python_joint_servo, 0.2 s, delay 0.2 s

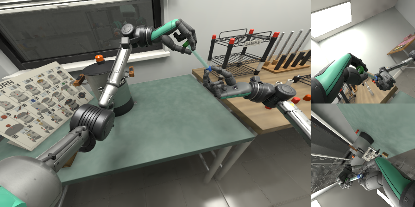R joints 61 24 -32 75 -46 67 -75, 617 -12 1004, 0 69 73, -4 73 -69, 8, tips 15 34 124, 23 59 126, 6 55 125, -10 43 56, -22 42 51. L joints 80 18 -14 67 109 -84 -52, 619 64 1077, 2 -78 -63, -2 63 -78, 1, tips 15 -39 124, 24 -55 125, 5 -54 125, -10 -43 56, -22 -42 51. Torso joints 136. Base. Head 20 24. Camera 208 31 1180, 71 31 -63, 33 -94 -9
right.servo_j([1.073, 0.419, -0.558, 1.309, -0.801, 1.176, -1.310])
right.gripper.move(0.008)
right.move_thumb(0.015, 0.034, 0.124)
right.move_index(0.023, 0.059, 0.126)
right.move_middle(0.006, 0.055, 0.125)
right.move_ring(-0.010, 0.043, 0.056)
right.move_little(-0.022, 0.042, 0.051)
left.servo_j([1.389, 0.306, -0.247, 1.173, 1.902, -1.473, -0.904])
left.gripper.move(0.001)
left.move_thumb(0.015, -0.039, 0.124)
left.move_index(0.024, -0.055, 0.125)
left.move_middle(0.005, -0.054, 0.125)
left.move_ring(-0.010, -0.043, 0.056)
left.move_little(-0.022, -0.042, 0.051)
torso.move(0.136)
base.move(0.000, 0.000, 0.000)
head.move(0.348, 0.426)

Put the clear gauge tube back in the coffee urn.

right.servo_j([1.071, 0.421, -0.557, 1.304, -0.801, 1.179, -1.312])
right.gripper.move(0.000)
right.move_thumb(0.018, 0.055, 0.117)
right.move_index(0.021, 0.044, 0.119)
right.move_middle(0.006, 0.051, 0.123)
left.servo_j([1.392, 0.307, -0.244, 1.171, 1.905, -1.475, -0.903])
left.gripper.move(0.000)
left.move_thumb(0.016, -0.057, 0.117)
left.move_index(0.022, -0.048, 0.122)
left.move_middle(0.005, -0.046, 0.122)
left.move_ring(-0.010, -0.042, 0.056)
left.move_little(-0.021, -0.042, 0.051)
head.move(0.347, 0.426)
